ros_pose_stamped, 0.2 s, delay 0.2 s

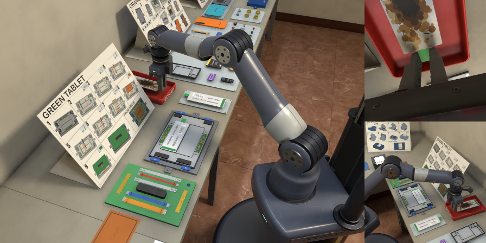R 421 -501 826, -1 1 -100, -59 -81 0, 15. Camera 540 625 1673, -13 -72 -68, -98 18 0
pose: {position: {x: 0.4209, y: -0.5007, z: 0.8262}, orientation: {x: -0.951, y: 0.309, z: 0.003, w: 0.002}}
gripper: {position: 0.0149}

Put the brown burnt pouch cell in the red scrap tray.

pose: {position: {x: 0.4223, y: -0.5013, z: 0.7978}, orientation: {x: -0.951, y: 0.309, z: 0.001, w: 0.001}}
gripper: {position: 0.0002}
